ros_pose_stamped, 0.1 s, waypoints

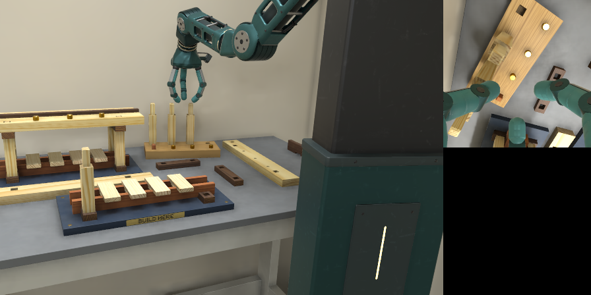R 578 260 191, -2 0 -100, -100 -7 2, 42, tips 0 -29 153, 25 14 152, -26 15 153. Base. Camera -749 392 425, 94 -18 -28, -18 -98 5
pose: {position: {x: 0.5776, y: 0.2603, z: 0.1913}, orientation: {x: 0.731, y: -0.683, z: -0.006, w: 0.006}}
gripper: {position: 0.0415}
thumb: {thumb_x: 0.0000, thumb_y: -0.0290, thumb_z: 0.1526}
index: {index_x: 0.0248, index_y: 0.0143, index_z: 0.1523}
middle: {middle_x: -0.0256, middle_y: 0.0148, middle_z: 0.1528}
base: {forward: 0.0000, left: 0.0000, turn_left: 0.000}

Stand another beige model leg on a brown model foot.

pose: {position: {x: 0.6182, y: 0.2391, z: 0.1910}, orientation: {x: 0.726, y: -0.688, z: 0.001, w: -0.001}}
gripper: {position: 0.0411}
index: {index_x: 0.0252, index_y: 0.0138, index_z: 0.1523}
middle: {middle_x: -0.0256, middle_y: 0.0150, middle_z: 0.1527}
base: {forward: -0.0001, left: 0.0000, turn_left: 0.000}
